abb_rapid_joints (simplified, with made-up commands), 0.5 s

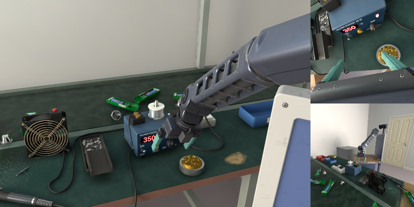R joints 41 -41 116 119 72 31 -20, 176 604 110, 11 41 -90, 76 -63 -19, 110. Camera -598 257 694, 79 42 -45, 47 -88 1
MoveAbsJ [41.3,-41.2,115.5,119.5,72.2,31.5,-20.1], v10, fine, tool0;
g_MoveTo 110.0;

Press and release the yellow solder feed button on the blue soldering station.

MoveAbsJ [39.7,-41.3,113.7,119.2,68.9,33.3,-17.0], v30, fine, tool0;
